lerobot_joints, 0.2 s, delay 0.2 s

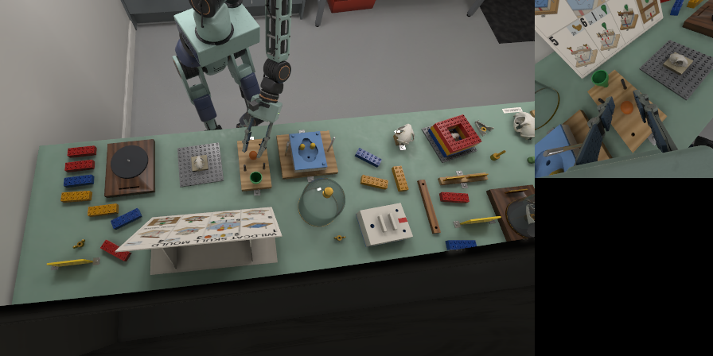R joints -33 35 -29 128 93 -22 148, 510 -107 84, 40 -55 -73, -81 -59 0, 44. Torso joints 359. Base. Camera 932 -335 1028, -30 21 -93, 52 86 3
{"j1.pos": -32.7, "j2.pos": 34.8, "j3.pos": -28.8, "j4.pos": 127.9, "j5.pos": 92.8, "j6.pos": -22.4, "j7.pos": 148.3, "grip.pos": 32, "t1.pos": 358.7, "forward.pos": 0.0, "left.pos": 0.0, "turn_left.pos": 0.0}

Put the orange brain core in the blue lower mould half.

{"j1.pos": -32.8, "j2.pos": 39.2, "j3.pos": -28.5, "j4.pos": 127.1, "j5.pos": 88.5, "j6.pos": -21.5, "j7.pos": 155.1, "grip.pos": 32, "t1.pos": 358.8, "forward.pos": 0.0, "left.pos": 0.0, "turn_left.pos": 0.0}
